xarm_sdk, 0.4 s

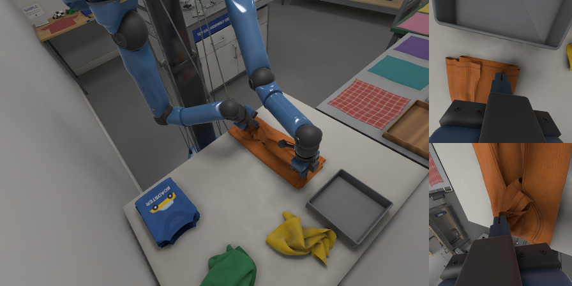R 320 76 78, 0 58 -82, 0 -82 -58, 3. L 614 36 47, 7 6 -100, 1 -100 -6, 3. Base. Camera 790 -385 796, -56 28 -78, 61 78 -16
right.set_servo_cartesian([319.9, 76.0, 77.9, -144.6, 0.0, 0.3])
right.set_gripper_position(26)
left.set_servo_cartesian([614.2, 36.0, 47.1, -176.8, -3.9, 0.2])
left.set_gripper_position(23)
base.move(0.0, 0.0, 0.0)

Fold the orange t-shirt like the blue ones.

right.set_servo_cartesian([318.2, 96.4, 45.6, -143.1, 0.2, 0.3])
right.set_gripper_position(45)
left.set_servo_cartesian([614.1, 45.4, 30.8, -176.7, -4.0, 0.2])
left.set_gripper_position(0)
base.move(0.0, -0.1, 0.0)
